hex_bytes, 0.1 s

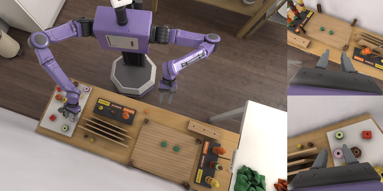R -483 1222 132, -30 74 -60, -89 0 45, 49. L 120 1054 216, -8 74 -67, -99 0 12, 39. Base. Camera 1303, 0 97 23, 100 0 0

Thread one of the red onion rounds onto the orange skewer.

80080080080080080079B80080080080080080096E800800800
